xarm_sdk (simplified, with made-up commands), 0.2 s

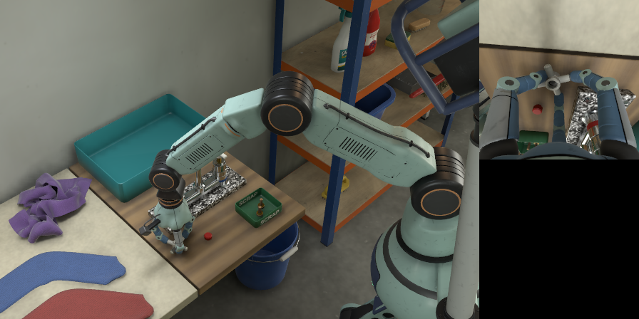R 570 48 18, -1 1 -100, 51 -86 -1, 41, tips 0 -29 146, 24 14 146, -24 14 146. Base. Camera 181 983 1226, 17 -72 -68, -97 -23 0
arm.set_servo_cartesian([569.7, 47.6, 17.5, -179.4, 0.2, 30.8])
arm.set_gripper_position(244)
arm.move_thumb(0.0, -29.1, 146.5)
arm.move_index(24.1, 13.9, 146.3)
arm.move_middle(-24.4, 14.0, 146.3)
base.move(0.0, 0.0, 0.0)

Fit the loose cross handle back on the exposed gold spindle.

arm.set_servo_cartesian([569.7, 47.6, 20.1, -179.4, 0.2, 30.8])
arm.set_gripper_position(150)
arm.move_thumb(0.0, -19.7, 143.1)
arm.move_index(13.2, 7.4, 141.8)
arm.move_middle(-14.8, 8.3, 142.2)
base.move(-0.2, 0.0, 0.0)
